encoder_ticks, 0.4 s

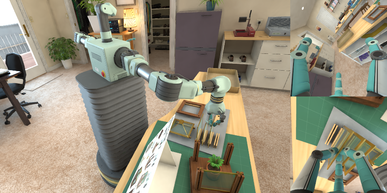R joints 92 105 -105 97 -120 92 33, 243 -643 130, 0 0 -100, -39 92 0, 0, tips 0 -10 146, 6 5 145, -5 4 146. L joints 46 98 -66 117 2 41 123, 420 326 334, 57 -81 -13, -79 -50 -36, 142, tips 0 82 147, 71 -41 147, -71 -41 147. Torso joints 336. Base. Camera -418 -973 740, 49 69 -52, 79 -61 -7
3092,3237,857,3151,685,3096,2420,0,0,-10,146,6,5,145,-5,4,146,2569,3167,1292,3382,2075,2513,3443,142,0,82,147,71,-41,147,-71,-41,147,336,0,0,2048

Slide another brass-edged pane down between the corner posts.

3084,3251,983,3168,632,3253,2351,0,0,2,140,-7,-3,136,9,-5,135,2570,3168,1293,3382,2075,2514,3445,142,0,82,147,71,-41,147,-71,-41,147,335,0,0,2048
